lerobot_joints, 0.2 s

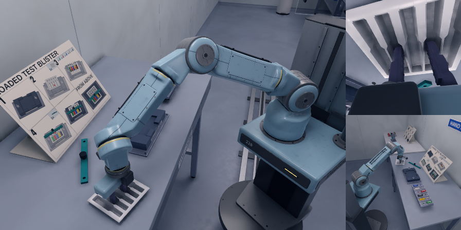R joints 25 60 27 72 -46 64 -120, 687 -124 18, 0 0 -100, 94 34 0, 33. Torso joints 532. Base. Camera 860 364 680, -48 -64 -61, -80 60 0
{"j1.pos": 25.0, "j2.pos": 59.8, "j3.pos": 27.2, "j4.pos": 71.7, "j5.pos": -46.4, "j6.pos": 64.4, "j7.pos": -120.0, "grip.pos": 46, "t1.pos": 532.0, "forward.pos": 0.0, "left.pos": 0.0, "turn_left.pos": 0.0}

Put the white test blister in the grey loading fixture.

{"j1.pos": 25.0, "j2.pos": 59.8, "j3.pos": 27.2, "j4.pos": 71.7, "j5.pos": -46.4, "j6.pos": 64.3, "j7.pos": -120.0, "grip.pos": 31, "t1.pos": 532.0, "forward.pos": 0.0, "left.pos": 0.0, "turn_left.pos": 0.0}
